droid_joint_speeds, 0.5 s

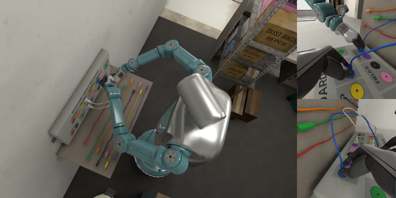R joints 65 44 -95 76 -34 9 41, 595 -196 81, 77 3 -64, -3 100 0, 0, tips 16 37 124, 20 58 126, 7 45 63. L joints 53 1 -57 73 28 -44 -48, 597 -98 186, 77 1 -64, -1 100 0, 0, tips 16 -36 124, 17 -57 126, 7 -45 63. Torso joints 419. Base. Camera 225 421 1346, 3 -42 -91, -92 -37 14

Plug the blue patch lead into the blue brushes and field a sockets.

[0.00, -0.03, 0.02, -0.06, 0.00, 0.04, -0.01, 1.00, 0.003, 0.005, -0.004, 0.000, -0.006, -0.003, 0.000, 0.000, 0.000, 0.03, -0.01, 0.00, -0.06, 0.05, 0.03, -0.04, 1.00, 0.000, -0.011, -0.005, 0.002, 0.009, -0.004, 0.000, 0.000, 0.000, 0.000, 0.000, 0.000, 0.000]
